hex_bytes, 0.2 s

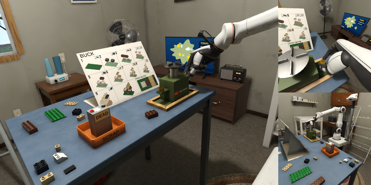R 226 303 930, -51 86 0, -1 -1 100, 9, tips 21 45 176, 22 89 178, 9 64 89, -15 61 80, -31 60 72. Base. Camera 398, -3 37 93, 100 9 0

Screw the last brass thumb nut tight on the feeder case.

8057FC80374A80E93EFFF800800800800800800800800800800800800800800800800800800
